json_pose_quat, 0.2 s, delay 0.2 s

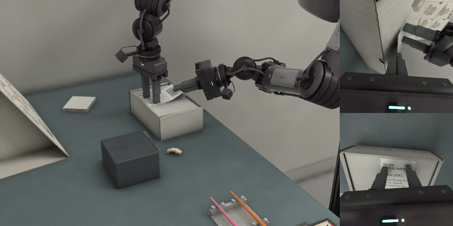R 562 -69 84, 0 0 -100, 50 -86 0, 40. L 479 -93 90, 92 -20 -32, 35 13 93, 1. Base. Camera 634 1098 614, -9 -89 -45, -99 12 -3
{"right": {"position": [0.562, -0.069, 0.084], "rotation": [0.001, 0.965, 0.261, 0.000], "gripper": 0.040}, "left": {"position": [0.479, -0.093, 0.090], "rotation": [0.489, 0.578, 0.572, 0.316], "gripper": 0.001}, "base": [0.000, 0.000, 0.000]}

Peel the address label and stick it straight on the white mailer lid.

{"right": {"position": [0.562, -0.070, 0.080]}, "left": {"position": [0.479, -0.094, 0.091], "rotation": [0.488, 0.579, 0.572, 0.315], "gripper": 0.014}}
